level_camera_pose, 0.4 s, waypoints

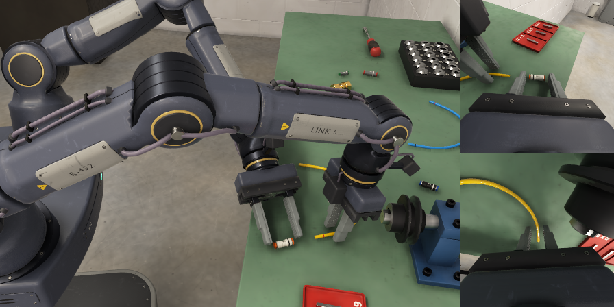R 194 562 490, -14 99 -4, 27 0 -96, 25. L 96 561 474, 24 47 -85, -96 0 -28, 46. Base. Camera 1429, 0 62 78, 100 -1 0
R549640373486599496527500404025 L524640368524547415404500472046 B500500500

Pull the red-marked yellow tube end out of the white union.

R545630373487599496527500404045 L521631371525547415404500472065
